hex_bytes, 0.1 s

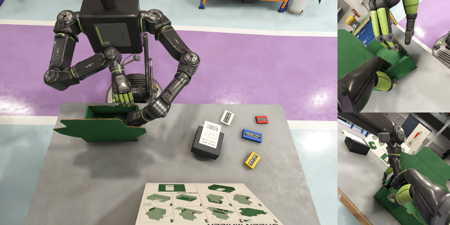R -169 761 453, 15 91 -40, 28 -42 -86, 21, tips 15 29 125, 21 65 125, 4 65 125, -13 65 122, -27 68 109. L -138 827 370, 0 100 0, 100 0 -3, 4, tips 15 -39 123, 21 -58 125, 4 -58 123, -13 -62 120, -27 -58 109. Base. Camera 1657, 1 89 46, 100 -2 0

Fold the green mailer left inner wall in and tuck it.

80F7F280280580981BC81800800800800800800800800800800800800800800800800800800800800800FFF80E7F47FC8008008007FD80F7FF800800800800800800800800800
